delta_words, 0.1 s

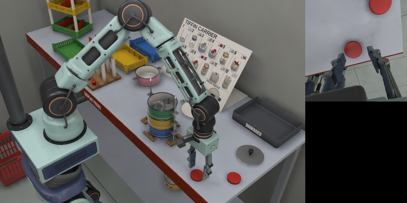R 164 958 803, 1 100 1, 62 0 -79, 60. Base. Camera 1011, 0 63 78, 100 0 0

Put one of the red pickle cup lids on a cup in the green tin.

R left 1 down 5 away 1 tipaway 0 B500500500
